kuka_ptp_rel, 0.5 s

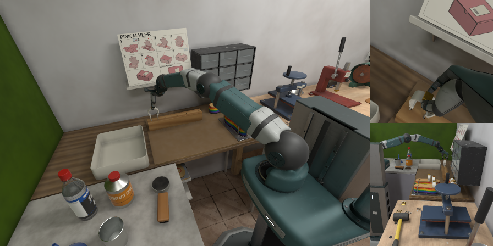R joints 66 63 43 33 27, 415 -721 1074, 29 1 -96, 5 -100 0, 8, tips 15 30 124, 16 63 125, 7 44 67. Torso joints 731. Base. Camera 421 315 1581, -17 -83 -54, -97 24 -6

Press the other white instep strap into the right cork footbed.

PTP_REL {A1 0.37, A2 -9.29, A3 9.39, A4 -0.14, A5 -0.09}
GRIP(0.0)
SET_thumb({thumb_x 0.0, thumb_y -4.1, thumb_z 1.4})
SET_index({index_x -0.5, index_y 3.9, index_z 1.5})
SET_middle({middle_x 0.0, middle_y -0.4, middle_z -1.7})
